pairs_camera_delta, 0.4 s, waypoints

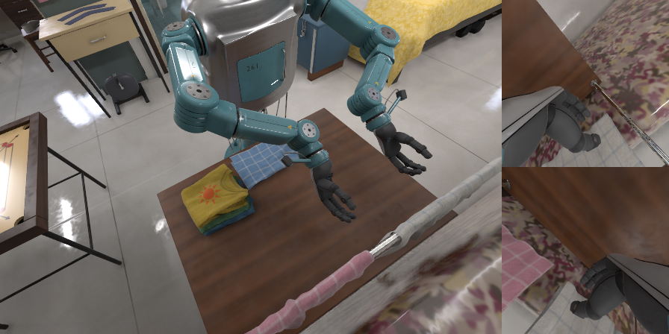R 236 106 557, 48 57 -67, 20 67 72, 36, tips 15 21 124, 21 72 125, 4 72 125. L 447 -14 605, 48 57 -67, -20 -67 -72, 36, tips 15 -21 124, 21 -72 126, 4 -73 125. Base. Camera 1430, -12 -58 -81

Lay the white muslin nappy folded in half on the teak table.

R: position x=+7 y=+30 z=+42 rotation rx=+0.2 ry=-0.1 rz=+0.0 grip=+1 thumb thumb_x=+0 thumb_y=+0 thumb_z=+0 index index_x=+0 index_y=+0 index_z=+0 middle middle_x=+0 middle_y=+0 middle_z=+0 | L: position x=+6 y=+30 z=+42 rotation rx=+0.1 ry=-0.1 rz=+0.1 grip=+1 thumb thumb_x=+0 thumb_y=+0 thumb_z=+0 index index_x=+0 index_y=+0 index_z=+0 middle middle_x=+0 middle_y=-1 middle_z=+0 | base forward=+0 left=+0 turn_left=+0.0
